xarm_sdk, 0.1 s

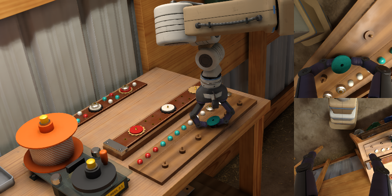R 285 16 303, 0 0 -100, 0 100 0, 126, tips 0 -74 146, 0 74 147. L 286 386 14, 0 0 -100, 34 94 0, 26, tips 0 24 129, 0 -18 128. Base. Camera -618 887 717, 83 -28 -49, -37 -92 -11
right.set_servo_cartesian([284.6, 16.5, 303.4, -179.8, -0.1, 180.0])
right.set_gripper_position(850)
right.move_thumb(0.0, -74.4, 146.1)
right.move_index(0.0, 73.6, 146.7)
left.set_servo_cartesian([286.3, 386.1, 14.1, -180.0, -0.1, 160.3])
left.set_gripper_position(174)
left.move_thumb(0.0, 24.4, 129.2)
left.move_index(0.0, -18.0, 128.0)
base.move(0.0, 0.0, 0.0)

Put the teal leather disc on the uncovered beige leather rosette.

right.set_servo_cartesian([284.5, 16.1, 303.4, -179.9, -0.2, 180.0])
left.set_servo_cartesian([289.5, 384.7, 32.5, -180.0, 0.0, 160.3])
left.set_gripper_position(114)
left.move_thumb(0.0, 18.4, 127.2)
left.move_index(0.0, -14.0, 127.0)
